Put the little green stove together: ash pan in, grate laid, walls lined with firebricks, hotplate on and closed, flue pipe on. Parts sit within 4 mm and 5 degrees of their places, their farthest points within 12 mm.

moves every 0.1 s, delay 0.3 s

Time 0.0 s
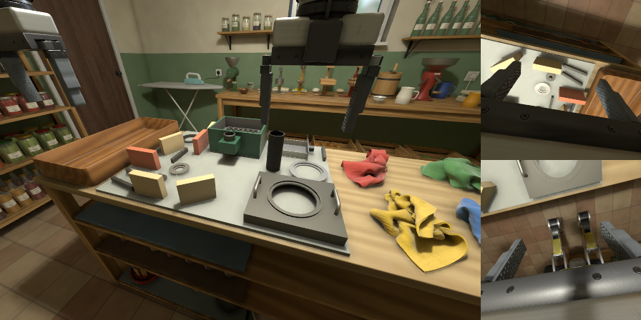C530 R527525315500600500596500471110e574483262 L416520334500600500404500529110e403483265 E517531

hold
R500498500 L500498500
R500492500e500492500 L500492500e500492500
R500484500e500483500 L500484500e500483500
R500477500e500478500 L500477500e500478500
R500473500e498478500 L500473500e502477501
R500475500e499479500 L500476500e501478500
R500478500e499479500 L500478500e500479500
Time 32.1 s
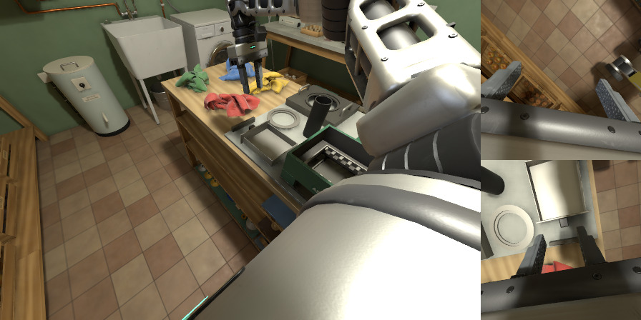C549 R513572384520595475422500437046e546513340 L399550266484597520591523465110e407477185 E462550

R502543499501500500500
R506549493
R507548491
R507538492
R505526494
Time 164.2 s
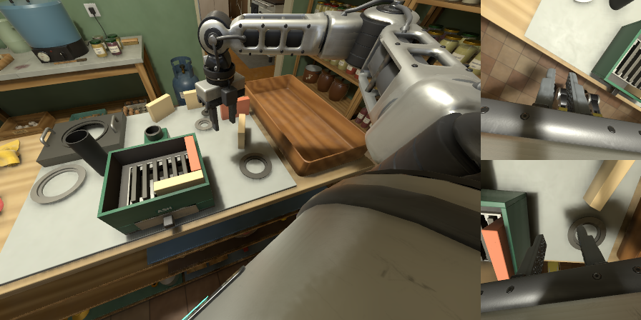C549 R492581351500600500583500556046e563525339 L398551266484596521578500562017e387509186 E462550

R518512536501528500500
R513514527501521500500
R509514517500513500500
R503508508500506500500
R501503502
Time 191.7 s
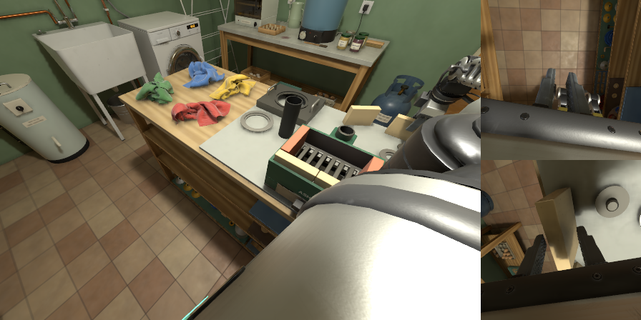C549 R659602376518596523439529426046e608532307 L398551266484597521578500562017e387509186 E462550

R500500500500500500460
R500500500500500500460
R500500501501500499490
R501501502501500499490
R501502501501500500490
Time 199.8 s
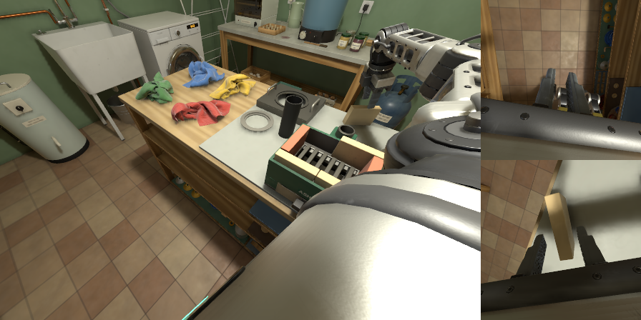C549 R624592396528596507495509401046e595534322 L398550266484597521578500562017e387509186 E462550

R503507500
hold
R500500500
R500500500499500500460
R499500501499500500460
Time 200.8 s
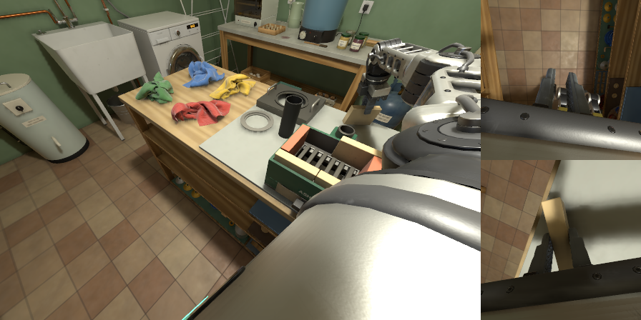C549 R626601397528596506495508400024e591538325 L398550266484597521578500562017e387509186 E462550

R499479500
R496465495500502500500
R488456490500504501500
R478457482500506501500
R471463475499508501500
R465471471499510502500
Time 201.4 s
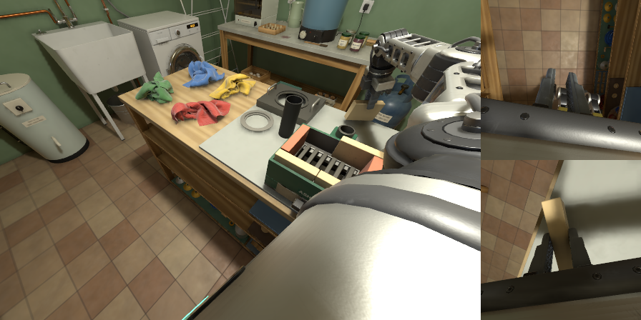C549 R625593396528596506494508401024e594534322 L398550266484597521578500562017e387508186 E462550

R461478469499511502500
R459482467498512502500e512495485
R459484466498512502500e509499488
R459485467498512501500e506499491
R458486466498512501500
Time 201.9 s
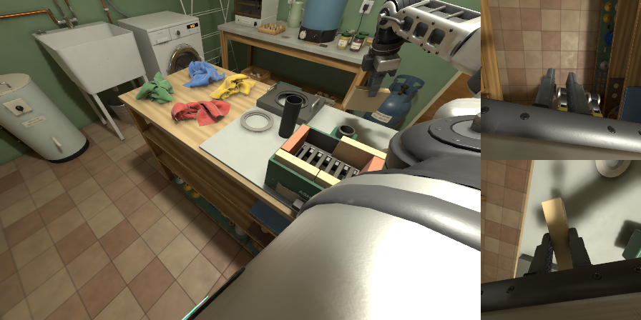C549 R612576385527596502481508402024e604527311 L398550266484597520578500562017e387508186 E462550

R457486467498512501500
R459486467498512501500
R461487469498512501500
R463488471498511500500e496496504
R463490471497510500500e495490505
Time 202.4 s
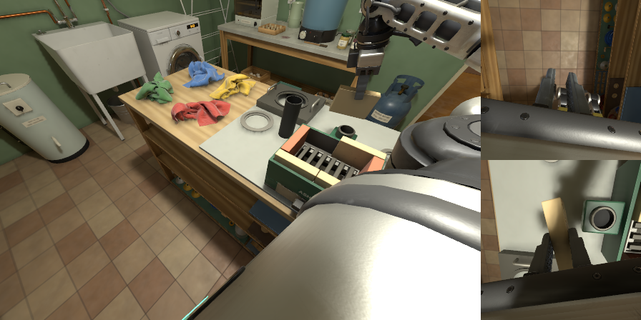C549 R588568366524597493458504409024e608526307 L398550266484597521578500562017e387509186 E462550

R462493470497510500500e495488505
R468498475498509500500e496490504
R478504483499507500500e497494503
R488505491
hold
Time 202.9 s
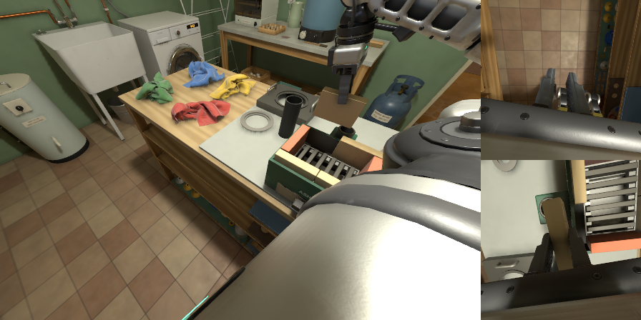C549 R570563352523596486443502418024e606523308 L398550266484597520578500562017e387509186 E462550

hold
R500501499
R500507499499501500500
R499514499498501500500
R499520500
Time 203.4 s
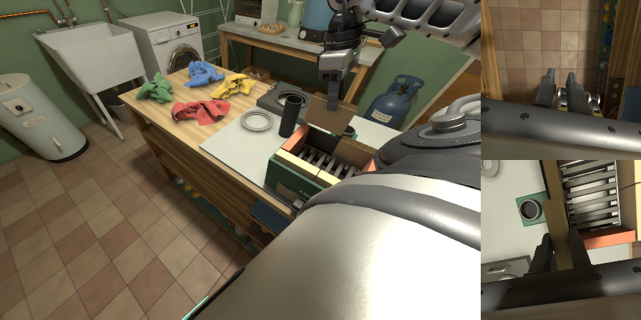C549 R562564346522596483436501423024e605521309 L398550266484597521578500562017e387508186 E462550

R499523500
R500525500
R500525500
R500523500
R500520499
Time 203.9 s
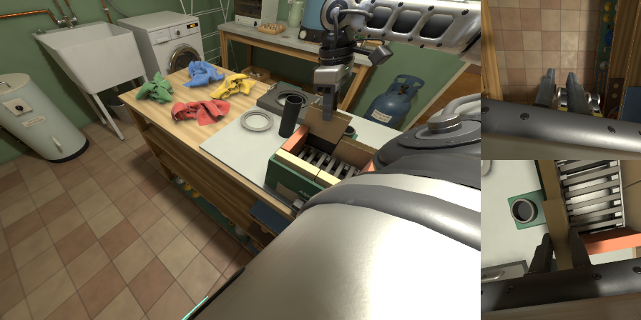C549 R562571345521596481436500424024e605520309 L398550266484597521578500562017e387508186 E462550

R499515499
R499512499
R499506500
hold
hold
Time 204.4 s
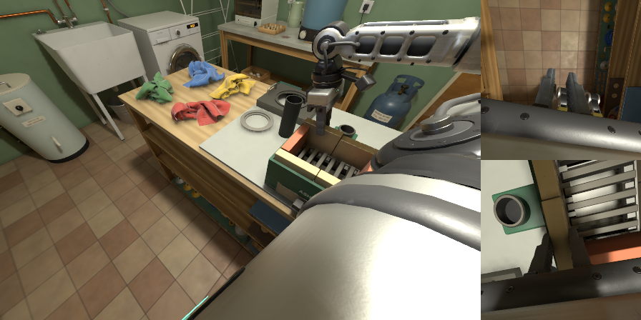C549 R562584345522596482436500423024e605521310 L398550266484597521578500562017e387508186 E462550

R500502499500500501514
hold
R500501500
hold
R499499501
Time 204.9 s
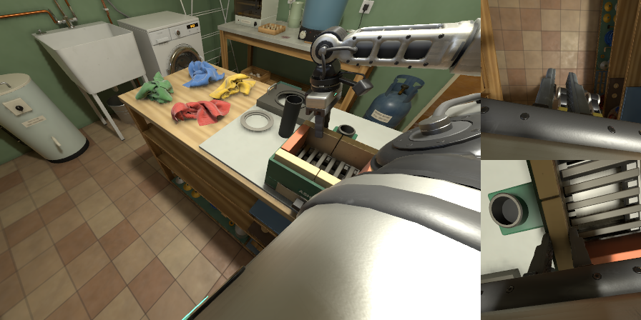C549 R562586345521596482436500423037e605521310 L398550266484597521578500562017e387508186 E462550

R498492502
R496482504
R493472509
R490467515501500502540
R487469527503500504540
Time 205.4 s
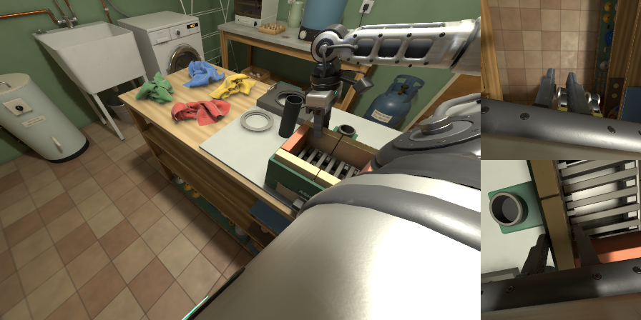C549 R561584346521596482436500423038e605521310 L398550266484597521578500562017e387508186 E462550

R486475537505500506535
R485484544507500508500
R486492547508500509500e481519519
R486498546508500509500e481513517
R487503542507500508500e482512514
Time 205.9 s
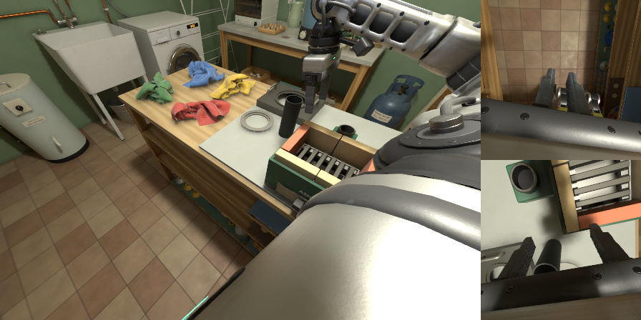C549 R555569359514598487436499423080e600529317 L398550266484597521578500562017e387508186 E462550

R491509530506500506500
R495512518
R499508508502500501500
hold
hold
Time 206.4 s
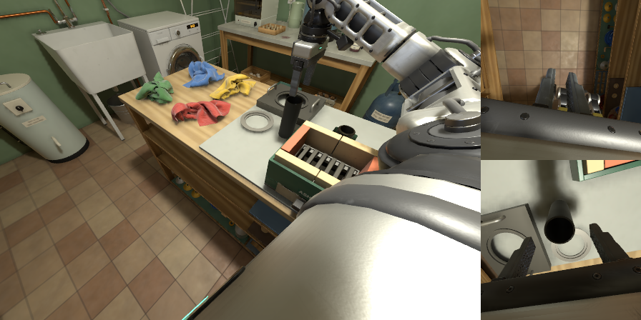C549 R549570379500600499436499423080e591538325 L398551266484597521578500562017e387509186 E462550

hold
R498507500
R497515501
R498522501501499499500
R499525500
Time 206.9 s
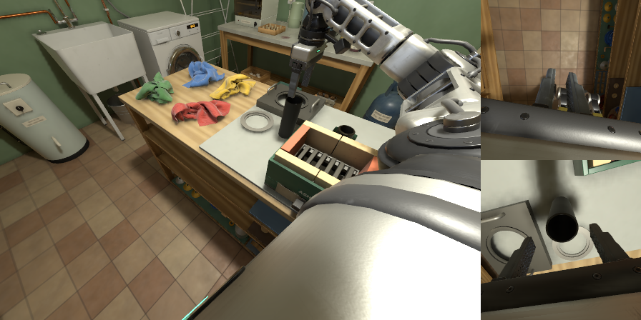C549 R549572381499600500436499423080e590538326 L398551266484597521578500562017e387509186 E462550

R499525500
R500522500
R500517500
R500513500
R500507500
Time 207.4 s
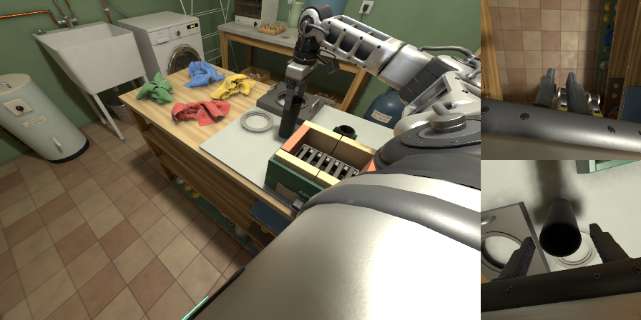C549 R548584381500600500437500423080e591540324 L398551266484597521578500562017e387509186 E462550

hold
hold
R500500500500500500460
R500500500500500500460
R500500500500500500460
R500500500500500500460
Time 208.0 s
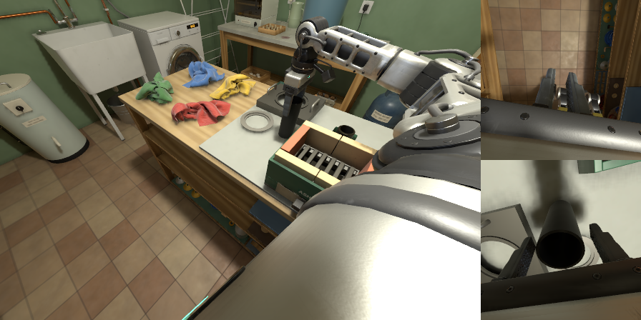C549 R548588381500600501437500423080e592540324 L398551266484597521578500562017e387509186 E462550

R500500500500500500490
R500500500500500500490
R500500500500500500490
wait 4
R498491499
R495483496
R486481488
R476486480
R470492476
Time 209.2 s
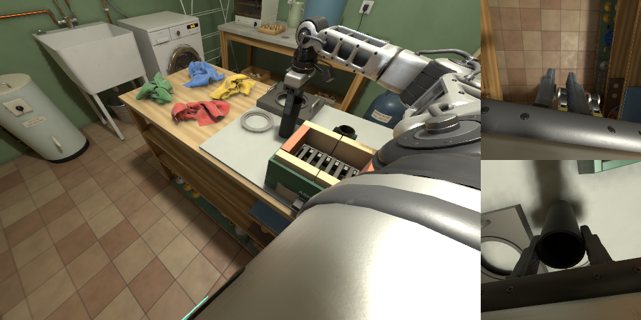C549 R548588381500600500437500423056e592540324 L398551266484597521578500562017e387509186 E462550

R469498474
R470505475499501501500
R473510477
R482515485
R492516494500500500500
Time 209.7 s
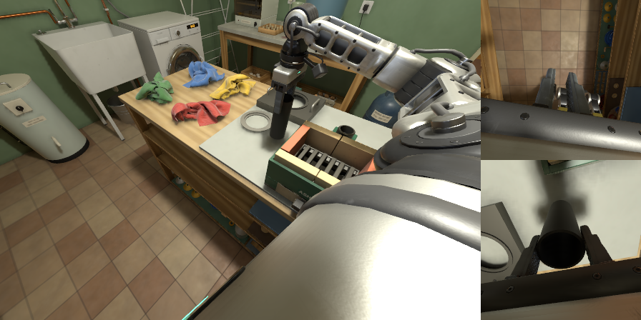C549 R535581370500600501437501423056e590541325 L398551266484597521578500562017e387509186 E462550

R498511498
R499505499
R500501500
hold
hold
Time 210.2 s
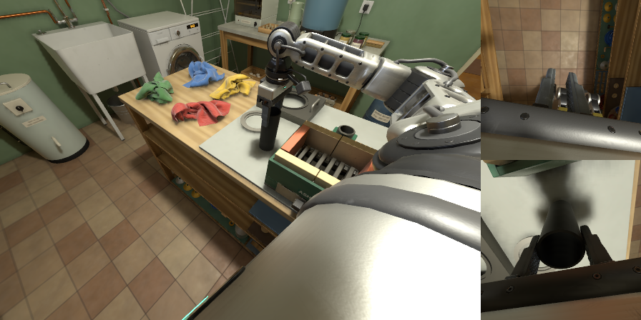C549 R527588364500600500436500423056e588544326 L398551266484597521578500562017e387509186 E462550

R500501501500500500518
hold
hold
hold
R500494499
R500484500
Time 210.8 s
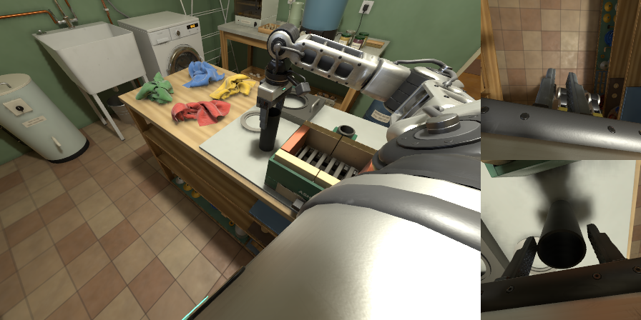C549 R527589364500600500436500423074e588545326 L398551266484597521578500562017e387509186 E462550

R501475500
R501471500
R509473500500504500510
R521480500500510500500
R536488500500516500500
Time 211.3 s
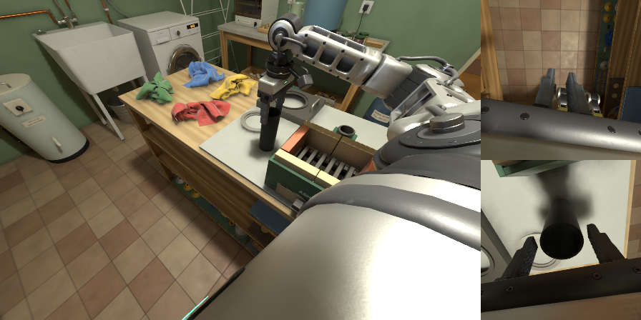C549 R527583364500600500436500423074e587544327 L398551266484597521578500562017e387509186 E462550

R547496501500521500500
R553501501500523500500
R554503501500524500500
R554505501500524500500e521461467
R554506501500524500500
